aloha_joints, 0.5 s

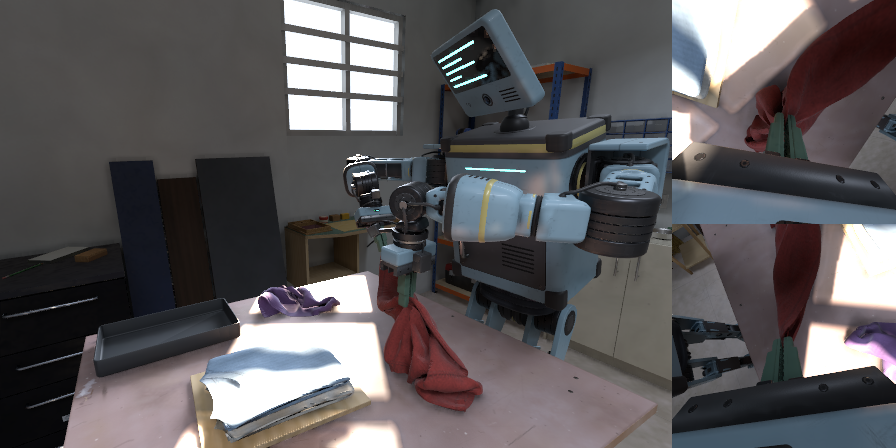R joints 104 76 -99 138 95 -51 -18, 330 -196 1042, 15 56 -82, 97 -25 0, 3. L joints 97 20 -85 87 86 -90 -21, 491 59 1017, -1 -5 -100, -100 -4 1, 4. Torso joints 499. Base. Camera 976 533 1330, -54 -81 -22, -83 56 -2
[1.689, 0.354, -1.484, 1.519, 1.508, -1.575, -0.375, 0.03, 1.822, 1.328, -1.726, 2.407, 1.661, -0.890, -0.306, 0.03, 0.499, 0.000, 0.000, 0.000]

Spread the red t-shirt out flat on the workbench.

[1.663, 0.274, -1.525, 1.458, 1.459, -1.576, -0.320, 0.00, 1.750, 1.367, -1.756, 2.365, 1.665, -0.845, -0.466, 0.05, 0.499, 0.000, 0.000, 0.000]
